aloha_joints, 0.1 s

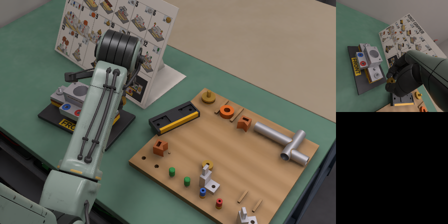R joints -3 11 107 15 -84 -23, 611 97 147, 0 -1 -100, 88 48 -1, 16, tips 19 37 149, 31 68 149, 8 75 150, -14 52 67. Torso joints 807. Base. Camera 15 -265 819, 64 25 -73, 36 -93 -1
[-0.054, 0.193, 1.871, 0.255, -1.474, -0.393, 0.13, 0.019, 0.037, 0.149, 0.031, 0.068, 0.149, 0.008, 0.075, 0.150, -0.014, 0.052, 0.067, 0.807, 0.000, 0.000, 0.000]

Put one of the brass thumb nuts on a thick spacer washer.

[-0.157, 0.230, 1.831, 0.222, -1.450, -0.335, 0.01, 0.021, 0.055, 0.143, 0.029, 0.060, 0.147, 0.008, 0.065, 0.146, -0.014, 0.052, 0.067, 0.807, 0.000, 0.000, 0.000]
